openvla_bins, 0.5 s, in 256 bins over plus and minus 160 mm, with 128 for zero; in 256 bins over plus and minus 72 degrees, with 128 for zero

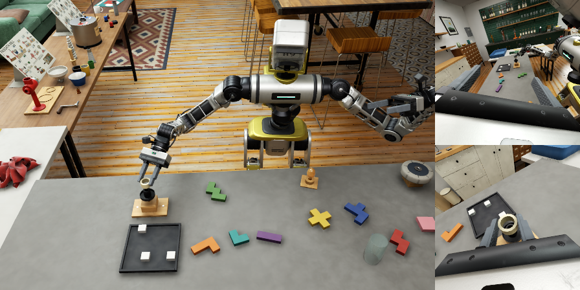R -272 136 1319, -33 90 -29, -92 -23 32, 38. L 563 -128 1202, -98 19 -7, -11 -24 97, 110. Base. Camera 1088, -3 -77 -64

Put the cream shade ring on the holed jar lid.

128 134 132 128 128 128 64 128 128 128 128 128 128 255 128 128 128
